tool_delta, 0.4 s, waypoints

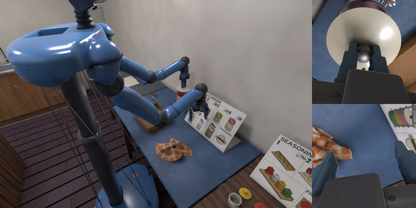R 243 717 851, 0 100 0, 99 0 13, 94. L 201 686 1255, -1 100 0, -49 0 -87, 23. Base. Camera 1749, -4 57 82, 100 6 0

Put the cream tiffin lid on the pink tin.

R500499500500500500500 L502499547501501501477 B500500500
